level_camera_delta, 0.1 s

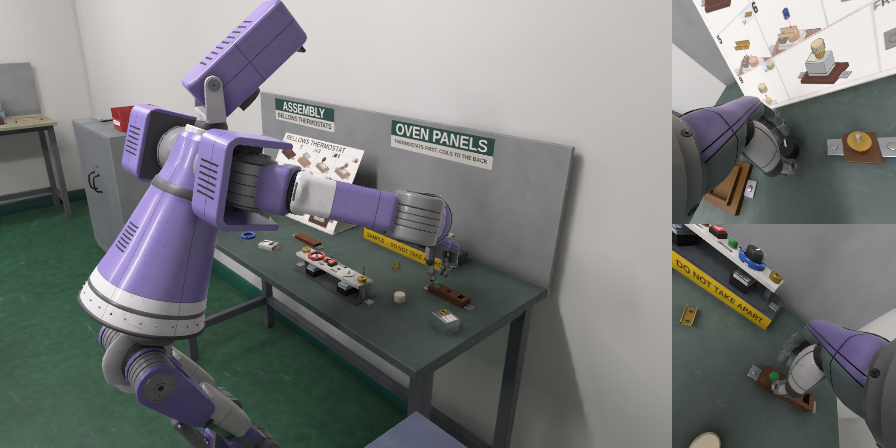R 276 635 1217, 0 100 0, 76 0 65, 30, tips 15 24 124, 23 69 126, 7 69 125, -10 40 66. L -308 670 1771, 0 100 0, -34 0 -94, 40, tips 15 -19 124, 24 -74 125, 6 -74 125, -10 -41 66. Base. Camera 1493, 0 37 93, 100 0 0

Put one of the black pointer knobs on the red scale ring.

R500500500500500500499t500500500m500500500r500500500 L500500500500500500489t500492500i500508500m500508500r500500499 B500500500
